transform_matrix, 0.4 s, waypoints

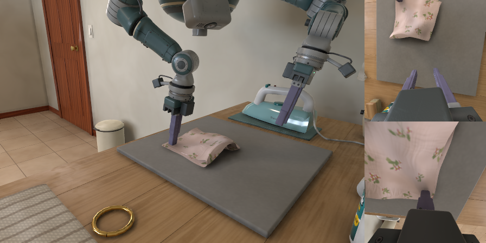R 281 -82 33, -12 -13 -98, 74 -68 0, 0. L 360 194 128, 1 -27 -96, -80 57 -17, 40. Camera 922 -82 318, -94 4 -33, 3 100 2
right matrix: 0.665 0.737 -0.119 0.281 0.725 -0.676 -0.130 -0.082 -0.177 0.000 -0.984 0.033; gripper: 0.000
left matrix: -0.598 -0.801 0.012 0.360 -0.774 0.574 -0.269 0.194 0.208 -0.170 -0.963 0.128; gripper: 0.040

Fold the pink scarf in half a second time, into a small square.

right matrix: 0.667 0.736 -0.115 0.283 0.725 -0.677 -0.129 -0.082 -0.173 0.003 -0.985 0.025
left matrix: -0.598 -0.801 0.012 0.360 -0.774 0.574 -0.269 0.194 0.209 -0.170 -0.963 0.128
